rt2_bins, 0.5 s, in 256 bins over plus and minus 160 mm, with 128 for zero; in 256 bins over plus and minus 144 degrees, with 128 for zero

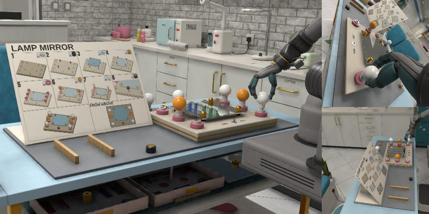R 372 -100 952, 1 0 -100, 68 74 0, 35, tips 12 13 104, 20 61 105, 5 61 105. Base. Camera -549 951 1234, 80 -55 -24, -56 -83 4

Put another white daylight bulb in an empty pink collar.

0 128 128 127 128 128 106 190 128 128 128 128 128 128 128 128 128 128 128 128
